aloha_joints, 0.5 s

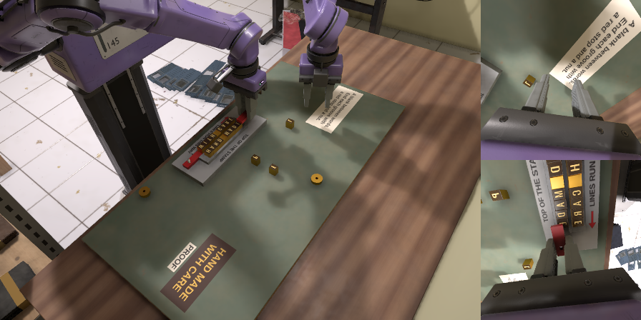R joints 121 -6 54 94 -37 -65 2, 406 81 71, 0 -1 -100, -100 -7 0, 17. L joints 121 34 42 95 -43 -72 4, 532 206 79, 0 0 -100, 85 52 0, 40. Torso joints 712. Camera 871 -423 687, -46 46 -76, 76 64 -8
[2.115, 0.588, 0.725, 1.659, -0.759, -1.254, 0.078, 0.42, 2.111, -0.113, 0.947, 1.632, -0.644, -1.126, 0.032, 0.18, 0.712]

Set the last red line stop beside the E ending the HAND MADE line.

[2.117, 0.574, 0.703, 1.623, -0.731, -1.246, 0.149, 0.42, 2.113, -0.152, 0.950, 1.622, -0.637, -1.104, 0.076, 0.08, 0.712]
